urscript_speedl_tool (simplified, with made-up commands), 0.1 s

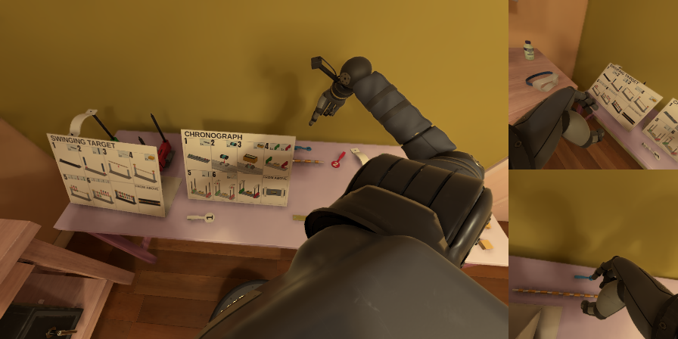R 210 483 567, -37 92 -16, 36 30 88, 30, tips 15 15 124, 16 78 125, 6 43 74, -10 40 66, -21 40 59. L -497 433 3, 48 58 66, 82 -1 -58, 38, tips 15 -20 124, 24 -73 126, 6 -73 125, -10 -40 66, -21 -39 59. Base. Head -40 54. Camera 710, 0 81 58, 100 0 0

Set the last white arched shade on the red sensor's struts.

right: speedl(in_tool([-0.110, 0.114, 0.083, -0.31, 0.01, 0.63]), a=5)
right: rq_move(175)
right: set_thumb([0.000, 0.000, 0.000])
right: set_index([0.000, 0.000, 0.000])
right: set_middle([0.000, 0.000, 0.000])
right: set_ring([0.000, 0.000, 0.000])
right: set_little([0.000, 0.000, 0.000])
left: speedl(in_tool([0.000, 0.000, 0.000, 0.00, 0.00, 0.00]), a=5)
left: rq_move(154)
left: set_thumb([0.000, 0.000, 0.000])
left: set_index([0.000, 0.000, 0.000])
left: set_middle([0.000, 0.000, 0.000])
left: set_ring([0.000, 0.000, 0.000])
left: set_little([0.000, 0.000, 0.000])
set_base([0.000, 0.000, 0.00])
set_head([0.00, 0.00])
